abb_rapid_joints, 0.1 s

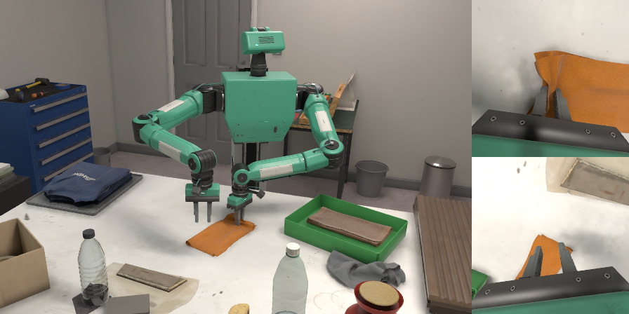R joints 83 39 -86 73 -95 89 39, 709 -299 969, -1 0 -100, -9 -100 0, 30. L joints 69 0 -98 87 -112 80 -45, 466 -137 814, 1 -1 -100, 71 -71 2, 14. Torso joints 673. Base. Camera 2026 -377 1687, -93 13 -35, 13 99 2
T_ROB_R: MoveAbsJ [82.8,39.3,-85.7,73.5,-94.9,88.6,39.1], vmax, fine, tool0;
T_ROB_R: g_MoveTo 29.8;
T_ROB_L: MoveAbsJ [69.1,0.2,-98.4,87.4,-111.7,80.3,-44.7], vmax, fine, tool0;
T_ROB_L: g_MoveTo 13.7;
Set_torso [672.7];
Set_base [0.0,0.0,0.0];

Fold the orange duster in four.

T_ROB_R: MoveAbsJ [82.8,39.3,-85.7,73.4,-94.9,88.6,39.1], vmax, fine, tool0;
T_ROB_L: MoveAbsJ [68.9,-0.2,-98.5,86.4,-111.7,80.1,-45.2], vmax, fine, tool0;
T_ROB_L: g_MoveTo 8.7;
